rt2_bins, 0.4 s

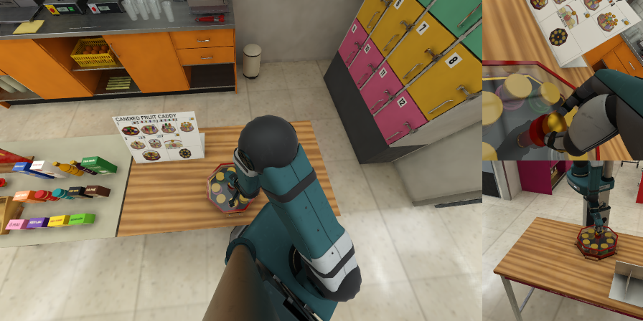R 130 397 126, 0 0 -100, 21 98 0, 15, tips 14 26 125, 16 68 126, 6 45 70. Base. Head 40 66. Camera -14 212 927, 31 26 -91, 64 -77 0

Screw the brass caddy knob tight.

0 128 128 128 128 128 128 196 122 118 130 131 137 130 128 128 128 128 128 128 128 128
